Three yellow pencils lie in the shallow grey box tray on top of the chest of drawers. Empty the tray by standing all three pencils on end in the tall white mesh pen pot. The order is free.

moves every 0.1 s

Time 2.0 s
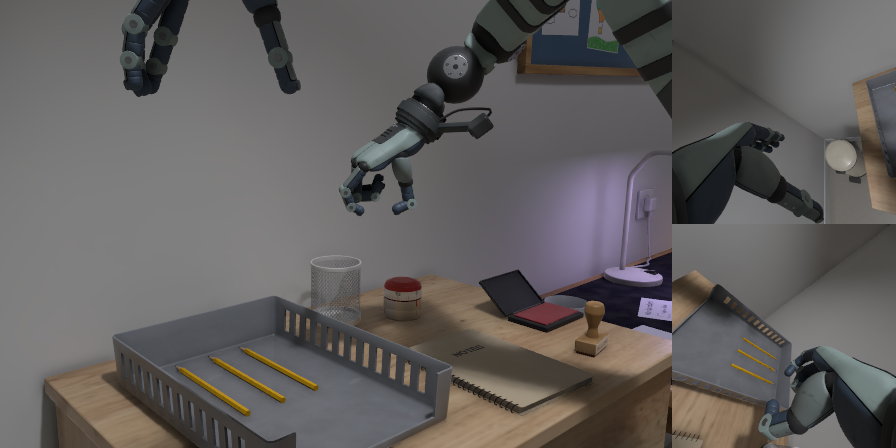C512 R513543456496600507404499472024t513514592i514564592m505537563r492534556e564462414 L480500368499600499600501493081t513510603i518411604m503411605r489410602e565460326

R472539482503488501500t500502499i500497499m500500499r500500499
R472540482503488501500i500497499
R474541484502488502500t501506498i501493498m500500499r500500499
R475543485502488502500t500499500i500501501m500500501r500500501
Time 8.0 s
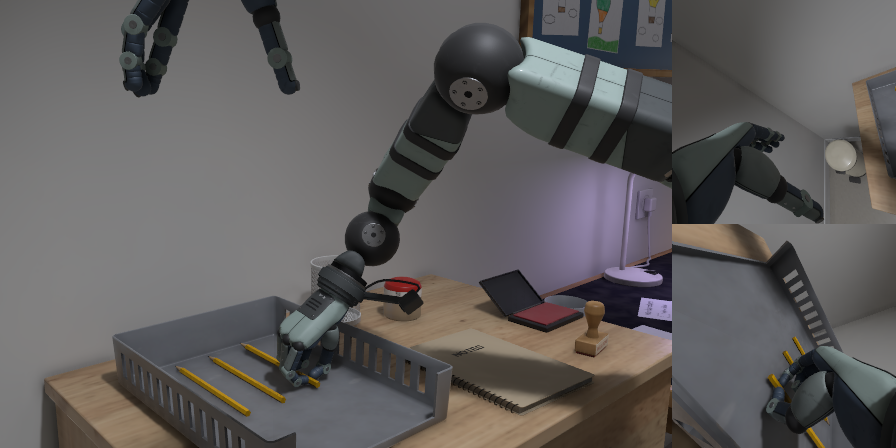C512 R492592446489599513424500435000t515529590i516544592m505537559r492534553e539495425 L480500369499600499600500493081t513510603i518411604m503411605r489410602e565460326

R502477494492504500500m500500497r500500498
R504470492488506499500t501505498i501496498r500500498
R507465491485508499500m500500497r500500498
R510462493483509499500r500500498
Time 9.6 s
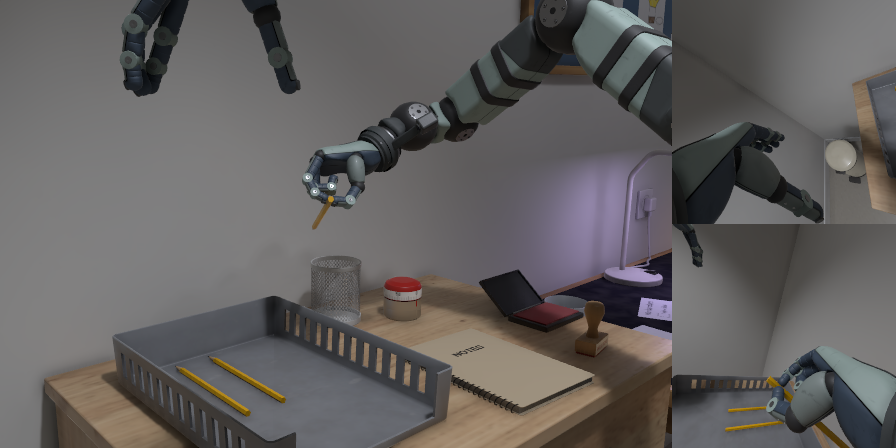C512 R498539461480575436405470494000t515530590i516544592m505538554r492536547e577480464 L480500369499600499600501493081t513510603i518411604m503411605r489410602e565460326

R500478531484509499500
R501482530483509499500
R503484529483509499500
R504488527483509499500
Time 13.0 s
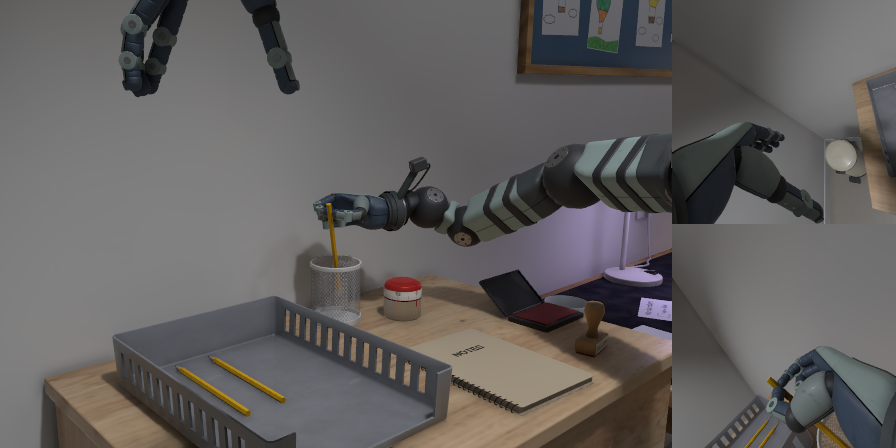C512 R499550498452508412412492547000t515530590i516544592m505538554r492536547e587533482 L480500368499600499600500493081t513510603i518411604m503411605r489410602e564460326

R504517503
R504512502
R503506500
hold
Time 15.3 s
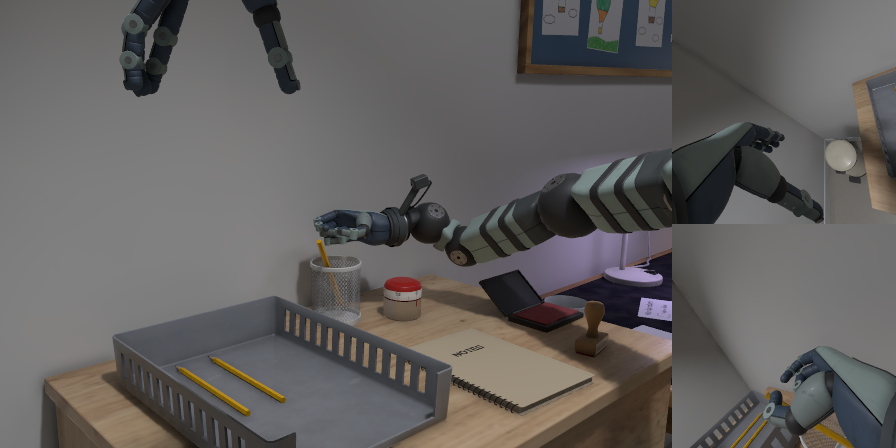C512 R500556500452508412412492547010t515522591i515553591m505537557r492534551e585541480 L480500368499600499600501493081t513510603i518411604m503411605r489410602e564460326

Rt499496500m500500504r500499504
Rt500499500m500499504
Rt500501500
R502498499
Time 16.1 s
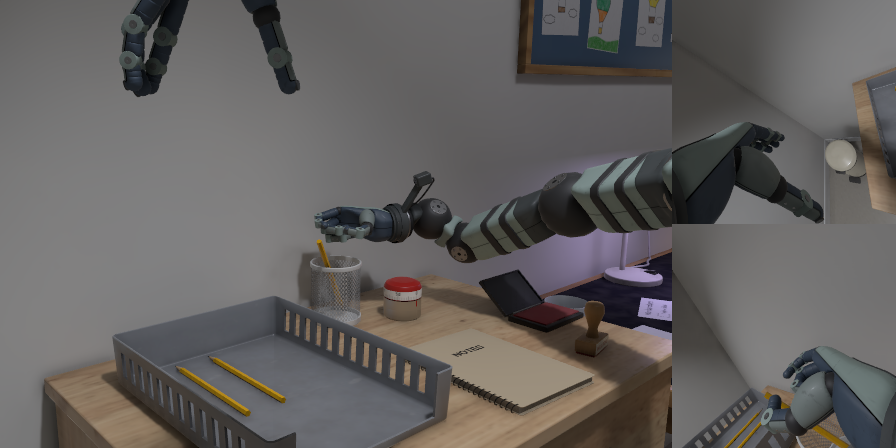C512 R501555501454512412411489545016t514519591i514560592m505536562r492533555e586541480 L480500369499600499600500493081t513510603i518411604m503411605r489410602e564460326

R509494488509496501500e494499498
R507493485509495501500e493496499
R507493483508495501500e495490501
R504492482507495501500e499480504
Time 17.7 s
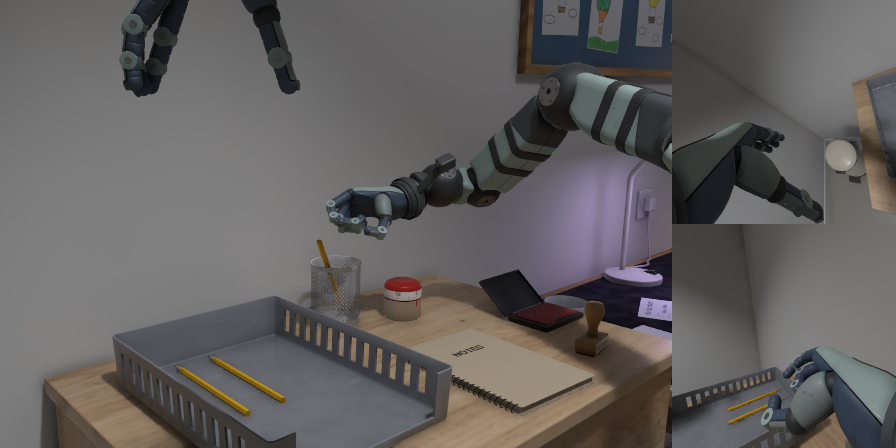C512 R508551476471549418405473516016t514519591i514560592m505536562r492533555e582501478 L480500368499600499600500493081t513510603i518411604m503411605r489410602e564460326

R494505468518491501500e490475487
R490508472518491502500e489482487
R487511476517492502500e484487486
R484513478517492501500
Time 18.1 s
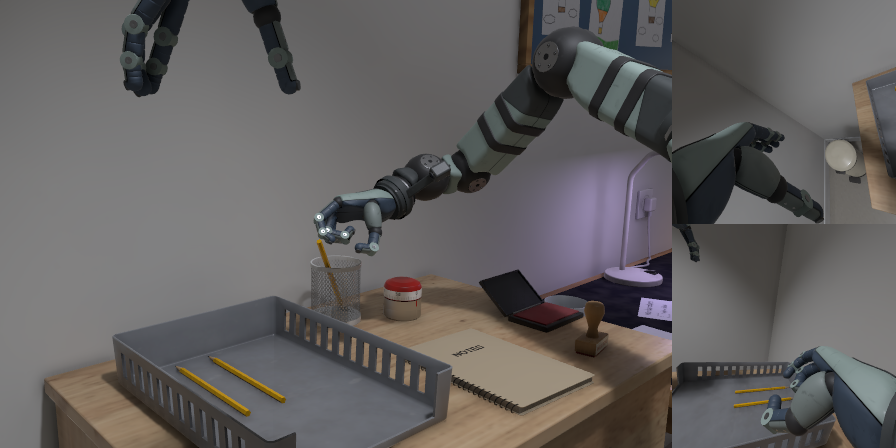C512 R504554466479567429405469499016t514519591i514560592m505536562r492533555e577492472 L480500369499600499600501493081t513510603i518411604m503411605r489410602e564460326

R482516481518492501500
R481518483518492502500
R480519484518491502500
R480521485517491501500
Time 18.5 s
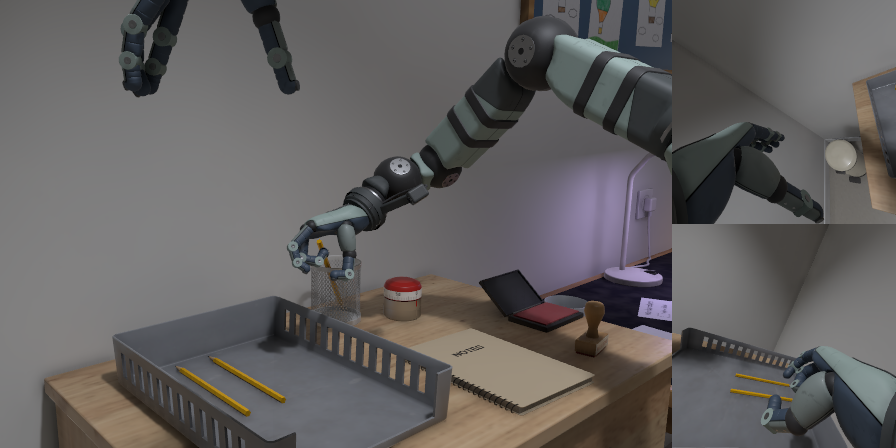C512 R495564458487585449407471476016t514519591i514560592m505536562r492533555e566490464 L480500368499600499600501493081t513510603i518411604m503411605r489410602e564460326

R481521484517492501500
R482521483517492502500
R484521481518492502500
R486521479518492502500
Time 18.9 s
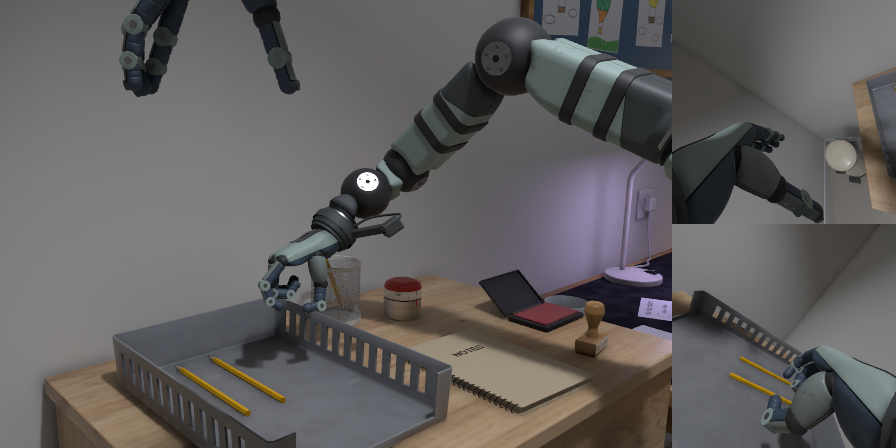C512 R488572454490594468411477460016t514519591i514560592m505536562r492533555e555491454 L480500369499600499600501493081t513510603i518411604m503411605r489410602e565460326

R489520478518492502500
R492519477517492502500
R495518476517492502500
R497517477517493501500
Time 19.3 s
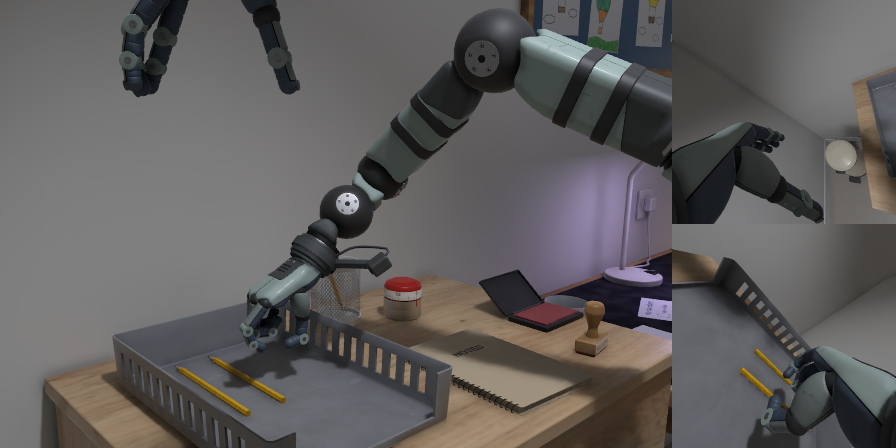C512 R483581445490599492418487445016t514519591i514560592m505536562r492533555e546490439 L480500368499600499600500493081t513510603i518411604m503411605r489410602e565460326

R500514482515494501500
R501512487512494501500
R501510492508496501500
R501509495
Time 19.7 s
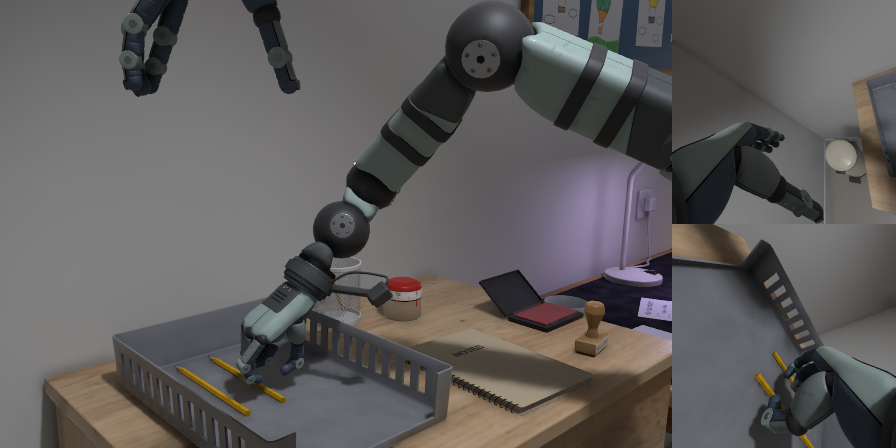C512 R482588439489599512424499435016t514519591i514560592m505536562r492533555e542490429 L480500368499600499600501493081t513510603i518411604m503411605r489410602e565460326

R501505497501500500500
hold
hold
hold
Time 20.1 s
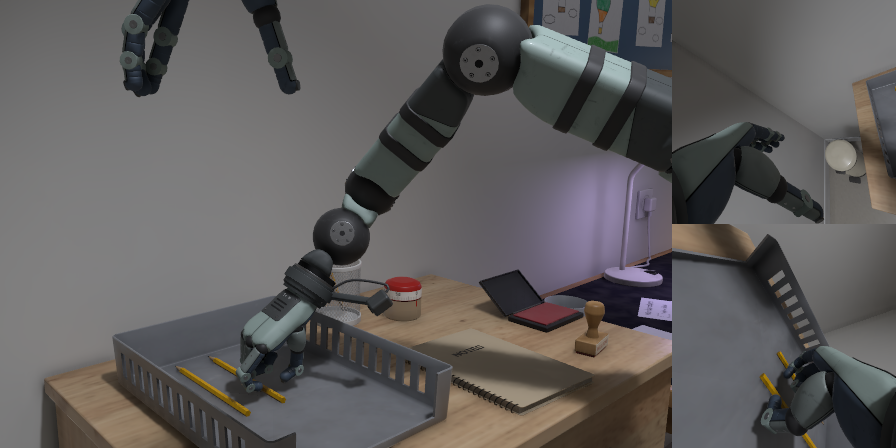C512 R482590439489598513424500435016t514519591i514560592m505536562r492533555e542491428 L480500369499600499600500493081t513510603i518411604m503411605r489410602e565460326

hold
hold
R501500501
hold
hold
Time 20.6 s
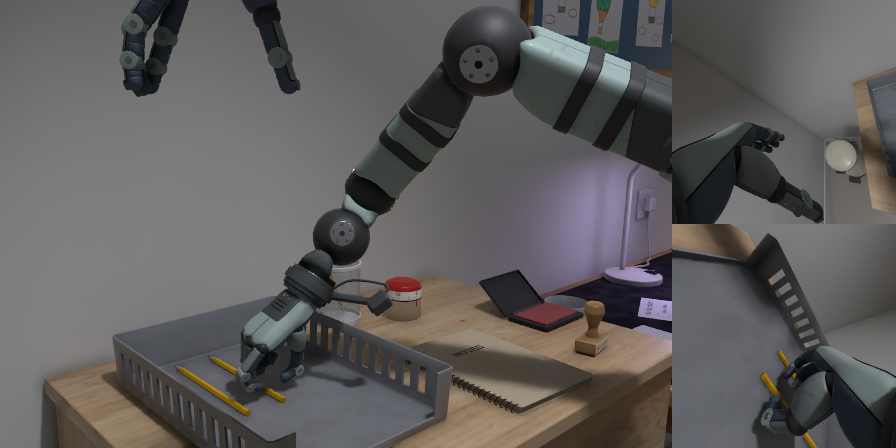C512 R482590439489599513424500435016t514519591i514560592m505536562r492533555e542491428 L480500368499600499600501493081t513510603i518411604m503411605r489410602e565460326

hold
R501500499t500501499i500499499
R502502500t500504499i500496499m500500499r500501499
R502504500t500501500i500499500m500500501r500500501
R502504499t500503499i500497499m500500499r500501500
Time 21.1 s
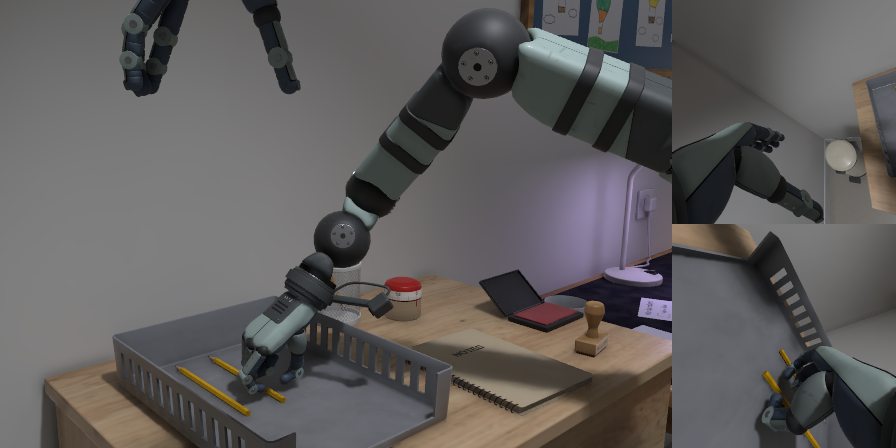C512 R482591439489599513424500435013t514522590i514557591m505536562r492534555e541492429 L480500368499600499600501493081t513510603i518411604m503411605r489410602e565460326

R501504499t500499501i500501501m500500501r500500501
R501505499
R501505499
R501505499
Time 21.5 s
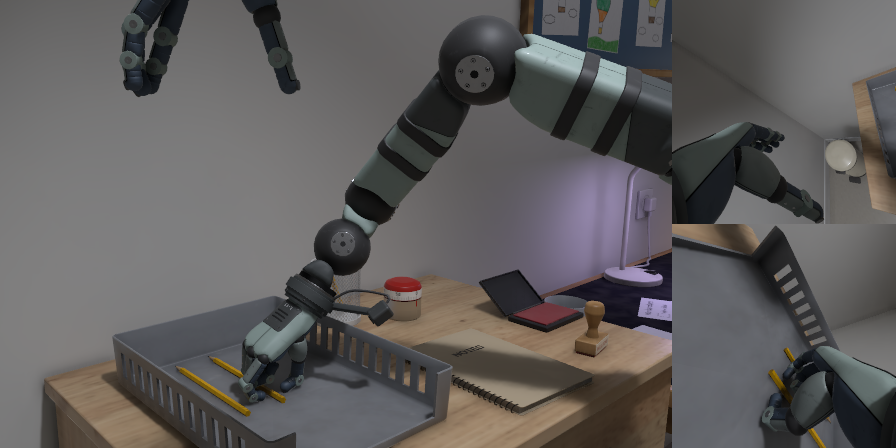C512 R482593439489599513424500435013t514521591i514557591m505536563r492534555e541494429 L480500368499600499600501493081t513510603i518411604m503411605r489410602e565460326

R501499499
hold
hold
hold
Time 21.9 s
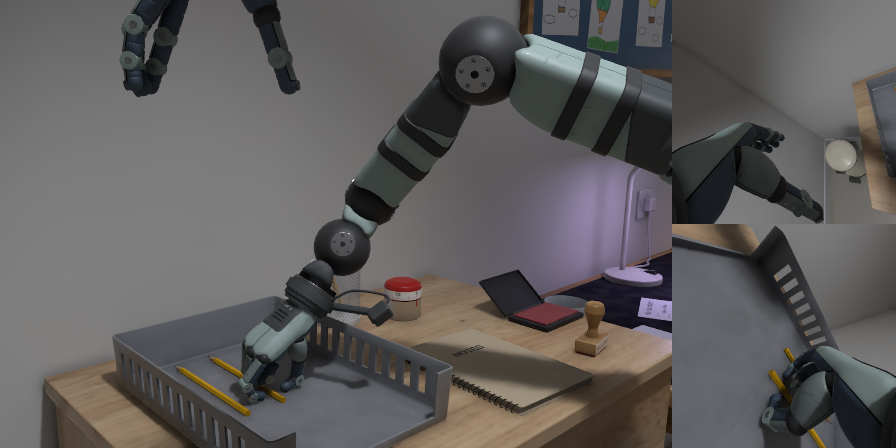C512 R482593439489599513424500435014t514521591i514558591m505536563r492534555e541494429 L480500368499600499600501493081t513510603i518411604m503411605r489410602e565460326

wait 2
Rt501501500i500499500
R501500499t501505500i500496500
Ri500495500
Ri500495500
Ri501495500
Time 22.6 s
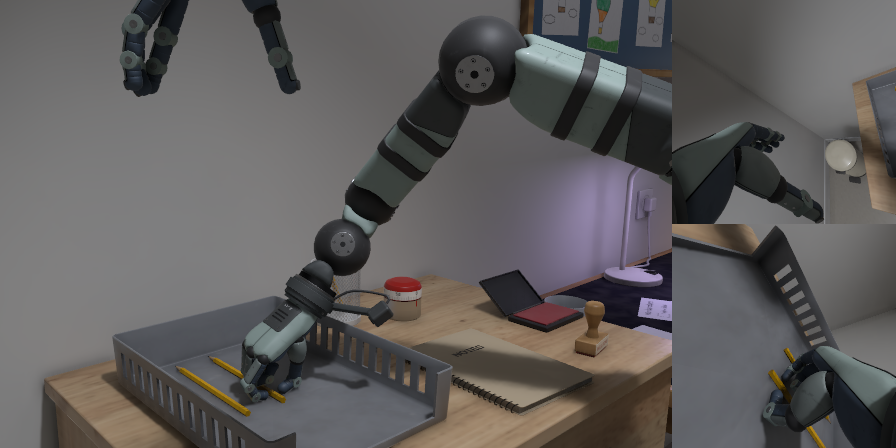C512 R482593439489599513424500435007t515525591i515553591m505536563r492534555e541494429 L480500368499600499600501493081t513510603i518411604m503411605r489410602e565460326

Rt500501500i501495501
Rt500502500i501495501
Rt500503500i500495501
Ri500495500
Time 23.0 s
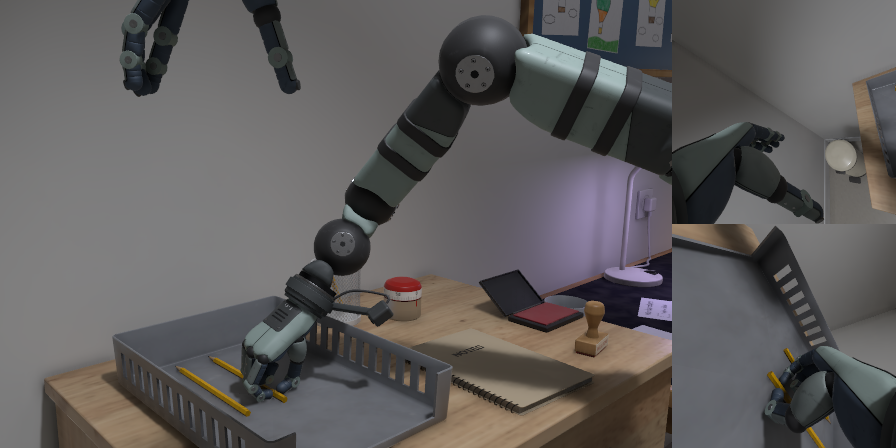C512 R482593439489599513424500435001t515528591i516547592m505536563r492534555e541494429 L480500368499600499600501493081t513510603i518411604m503411605r489410602e565460326

Rt500504500i501495500
Rt500501500i500499500
Rt500503498i500497498m500500499r500500499
Rm500500498r500500498
Rt500504498i501495498m500500497
R501495500r500500498
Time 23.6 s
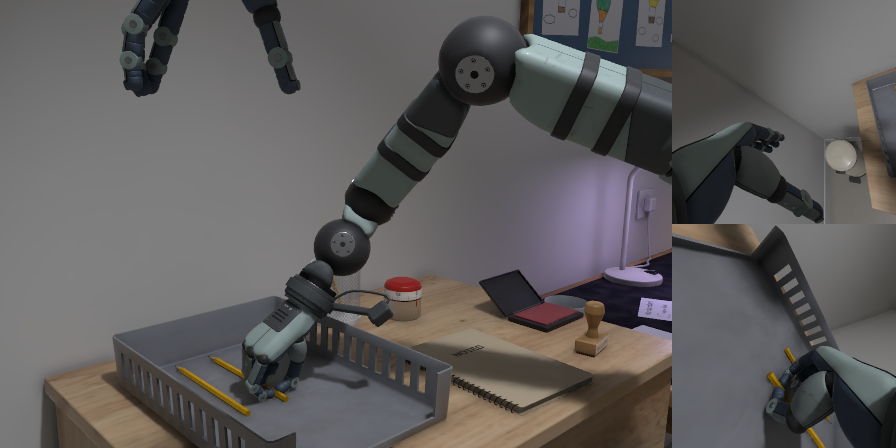C512 R482593439489599513424500435000t515529590i516545591m505536561r492534554e541494429 L480500368499600499600501493081t513510603i518411604m503411605r489410602e565460326

R501490499m500500498r500500498
R500484497497502501500t501505498m500500498
R501480495492504501500t501506498i501495497m500500498r500501498
R503473494488506500500i501494497m500500497r500500498
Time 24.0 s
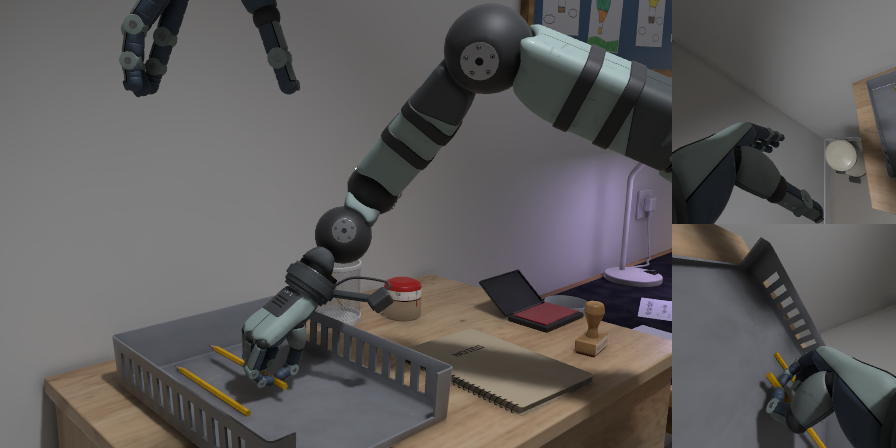C512 R482589439488599510422497437000t515529590i516544592m505537559r492534552e543490430 L480500368499600499600500493081t513510603i518411604m503411605r489410602e565460326

R506468496485508500500t501505498i501495497r500500498
R509466499484509500500m500500497r500500498
R511467502484509500500
R511469506484510501500m500501498r500501498
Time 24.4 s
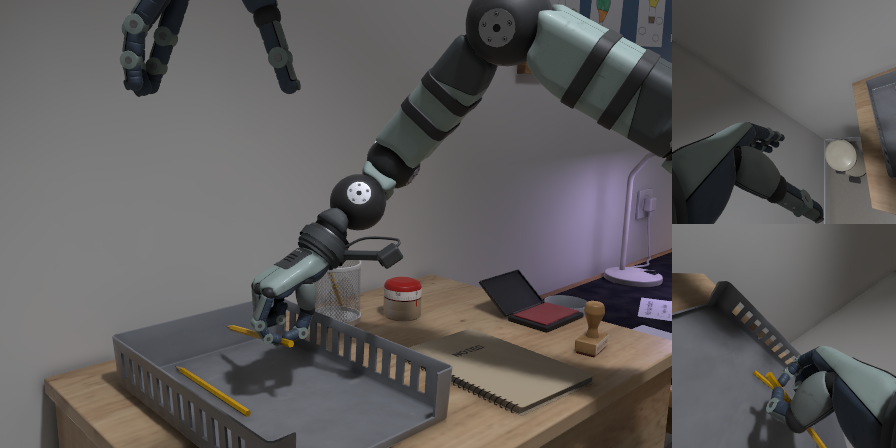C512 R485576437488599490415484449000t515529591i516544592m505537555r492534550e550482437 L480500369499600499600500493081t513510603i518411604m503411605r489410602e565460326

R511469509484510501500
R511470513484509500500
R510471516484509500500
R508472519483509501500
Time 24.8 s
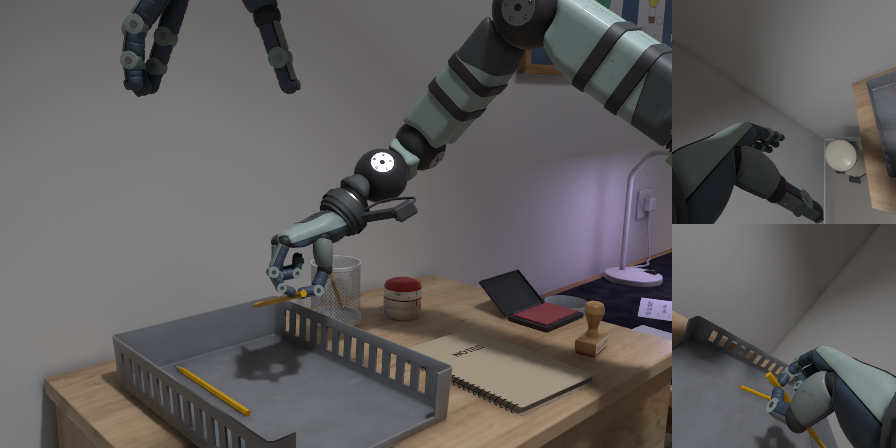C512 R489562442483593466409472469000t515529591i516544592m505538554r492535548e559478447 L480500368499600499600501493081t513510603i518411604m503411605r489410602e565460326

R506472522483509501500
R503473525484509500500
R502474527484509500500
R501476528484509501500
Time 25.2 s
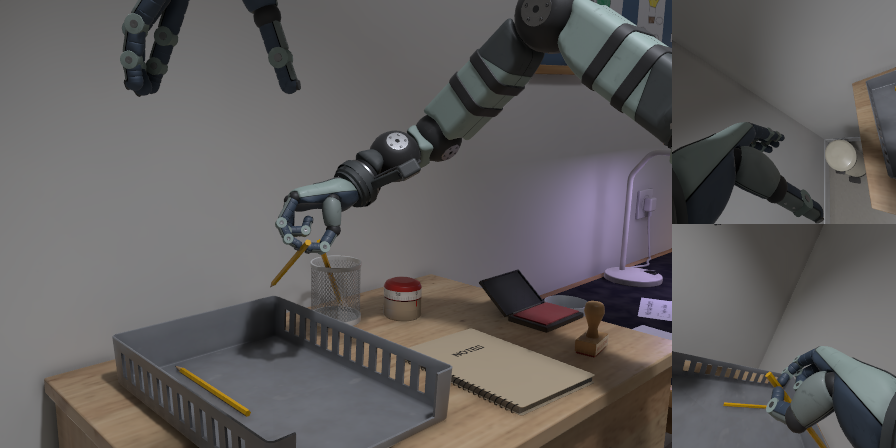C512 R490550452477581447406466490000t515529591i516544592m505538554r492535548e569479458 L480500369499600499600501493081t513510603i518411604m503411605r489410602e564460326

R500476528484509501500
R499477529484509500500
R497478529484509500500
R497479529484509501500
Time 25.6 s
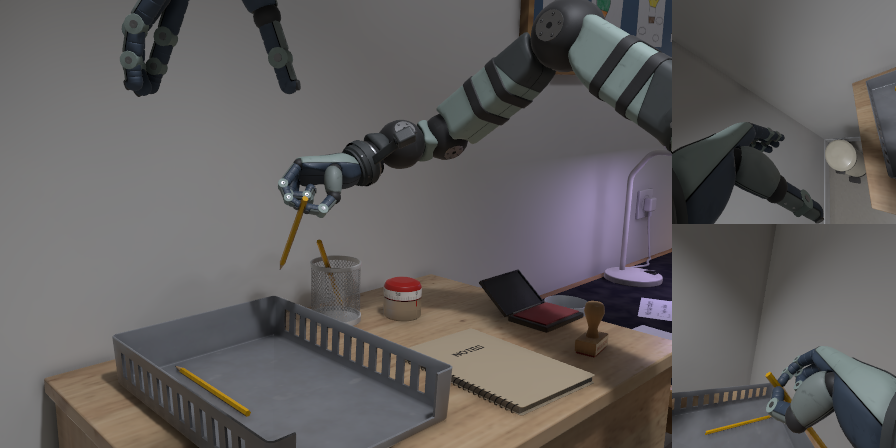C512 R489540465468566433407466511000t515529591i516544592m505538554r492535548e576485468 L480500369499600499600501493081t513510603i518411604m503411605r489410602e564460326

R498481528484509501500
R499482528484510501500
R499483526484510500500
R500485524484509500500
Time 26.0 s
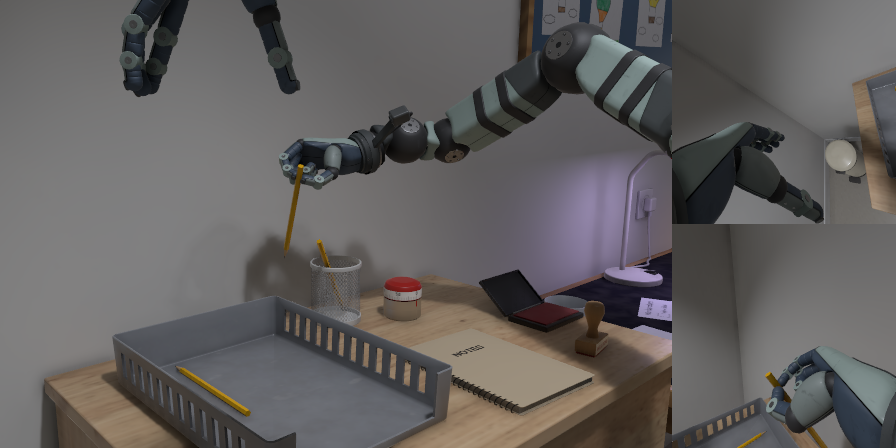C512 R488532477457549424410470532000t515529591i516544592m505538554r492535548e582492474 L480500369499600499600500493081t513510603i518411604m503411605r489410602e564460326

R502487523484509501500
R503489522483510501500
R505491520484510501500
R506494518484509501500
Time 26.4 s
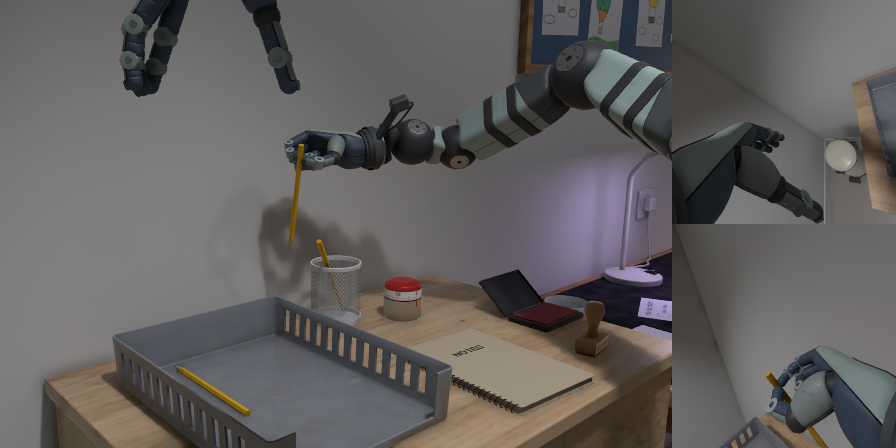C512 R488527487445529421416479551000t515529591i516544592m505538554r492535548e587497478 L480500369499600499600500493081t513510603i518411604m503411605r489410602e564460326

R507496517484509501500
R507499516485509500500
R506502513488507500500
R505503509491505501500
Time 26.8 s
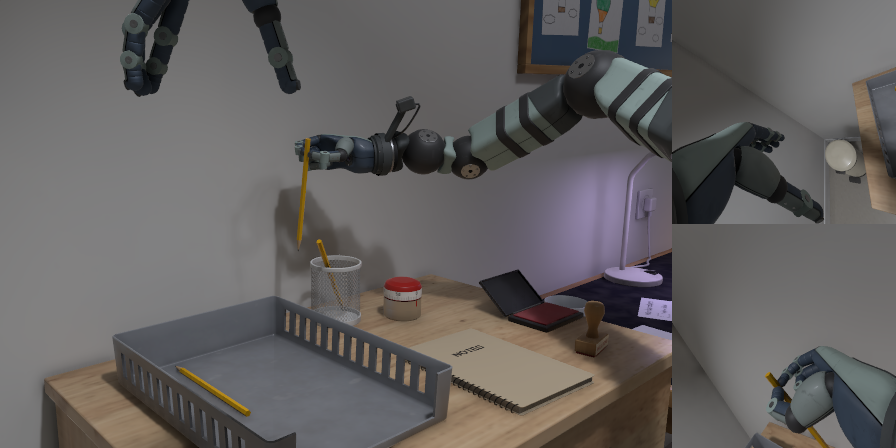C512 R490527494436512424423491564000t515529591i516544592m505538554r492535548e592500481 L480500368499600499600501493081t513510603i518411604m503411605r489410602e564460326

R504503506494504500500
R503501502
hold
R502499498
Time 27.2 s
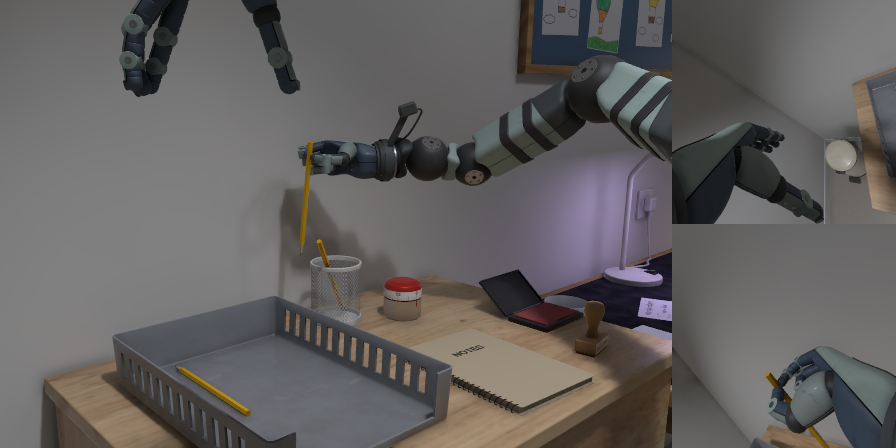C512 R491528496433508426426495567000t515529591i516544592m505538554r492535548e593501481 L480500368499600499600500493081t513510603i518411604m503411605r489410602e564460326

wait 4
R502498498
hold
hold
hold
R506494499501500499500
R512491501502500497500
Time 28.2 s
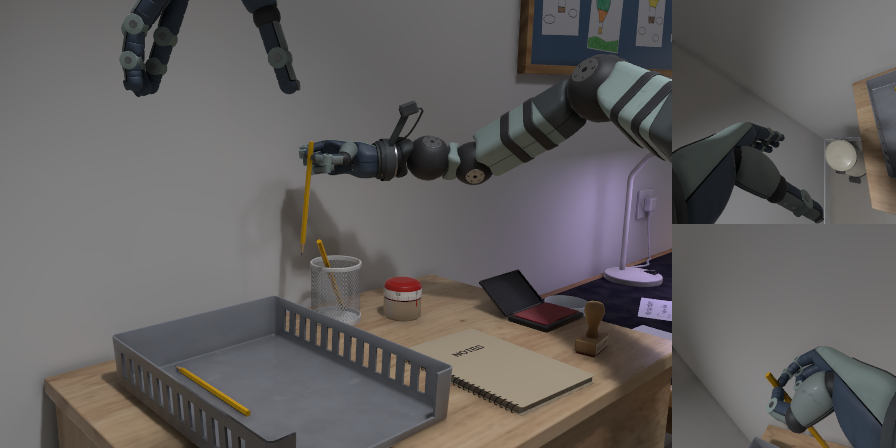C512 R491528497433508426426495567000t515529591i516544592m505538554r492535548e594500481 L480500369499600499600501493081t513510603i518411604m503411605r489410602e564460326

R519492504504500494500e503480493
R522497506506500491500e499476490
R517508504507501490500e491480489
R511521501507501490500e487490492
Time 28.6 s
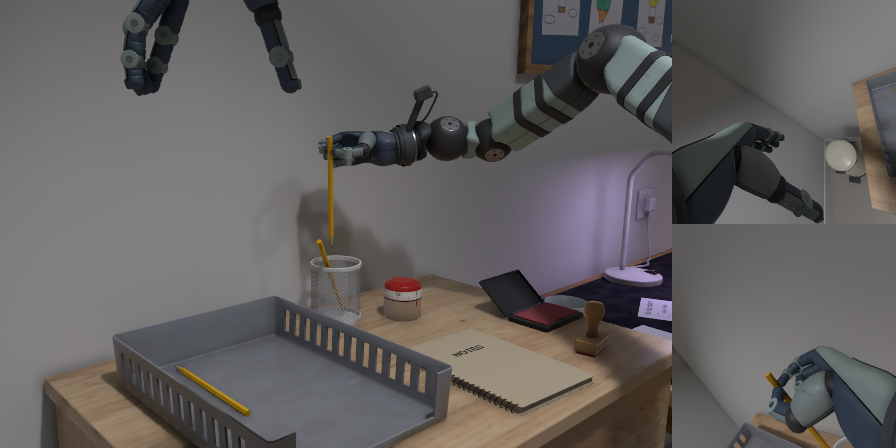C512 R499527499434522428426498567000t515529591i516544592m505538554r492535548e594490477 L480499368499600499600501493081t513510603i518411604m503411605r489410602e564460326

R506531502504500493500
R505536504
R506539506
R507536505
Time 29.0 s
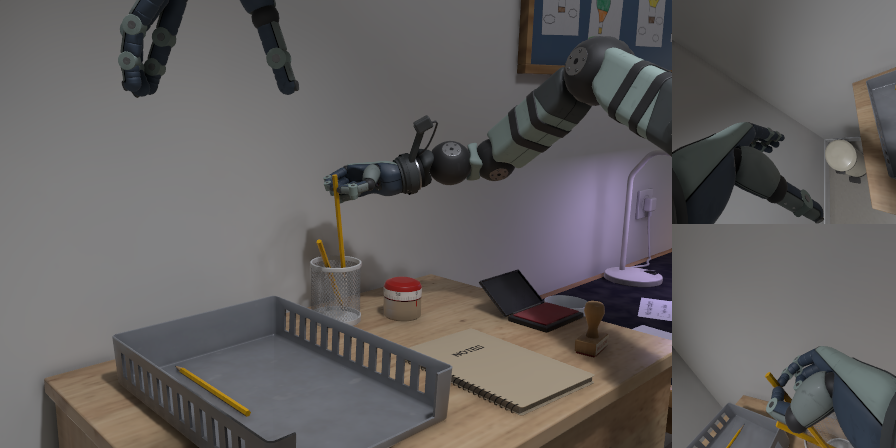C512 R501541501436528429426501567000t515529591i516544592m505538554r492535548e591497479 L480500368499600499600500493081t513510603i518411604m503411605r489410602e564460326

R506530503
R504523502
R503517501
R502510501501501500500
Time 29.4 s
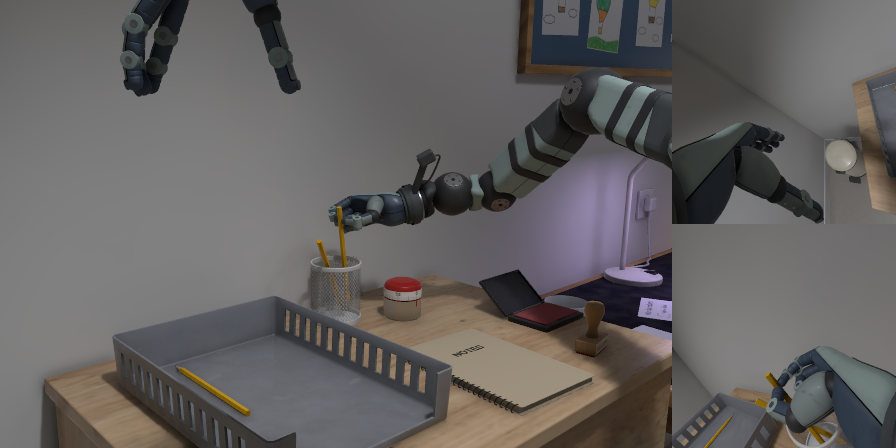C512 R503553503436528429426501567000t515529591i516544592m505538554r492535548e591506482 L480500368499600499600501493081t513510603i518411604m503411605r489410602e564460326

R502504500
hold
hold
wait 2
R501499498
